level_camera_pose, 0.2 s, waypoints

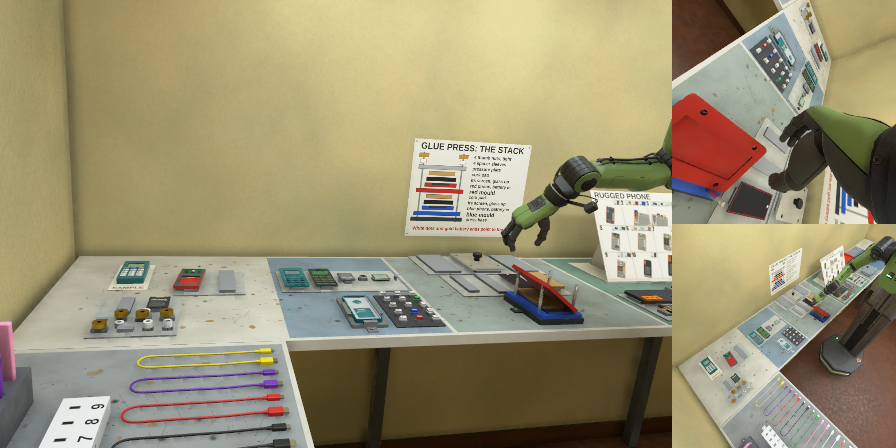R 516 315 1263, 16 87 48, -98 20 -3, 52, tips 15 15 124, 23 83 126, 6 83 125, -10 40 65. Base. Camera 478, 2 23 97, 100 -7 0
R629579566516587548402520497052t500500500i500500500m500500500r500500500 B500500500

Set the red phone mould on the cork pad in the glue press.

R630578564530581551407536498057t500495500i500501500m500501501r500500501
